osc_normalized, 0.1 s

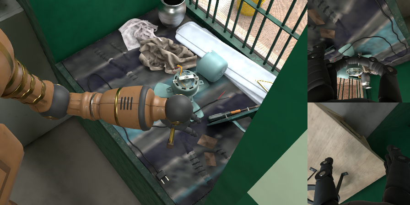R 579 -237 276, 0 0 -100, 0 100 0, 126, tips 0 -75 145, 23 74 147, 0 74 147, -23 74 147. L 451 411 174, -5 33 -94, -99 14 10, 0, tips 0 9 129, 23 -82 143, 0 -6 130, -23 -82 143. Camera 445 -69 1093, -6 51 -86, 99 11 0

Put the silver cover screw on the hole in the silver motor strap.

[0.000, 0.000, 0.000, 0.000, 0.000, 0.000, -1.00, 0.000, 0.000, 0.000, 0.000, 0.000, 0.000, 0.000, 0.000, 0.000, 0.000, 0.000, 0.000, 0.011, 0.057, 0.046, 0.078, 0.118, -0.223, 0.99, 0.000, 0.000, 0.000, 0.000, 0.000, 0.000, 0.000, 0.000, 0.000, 0.000, 0.000, 0.000]
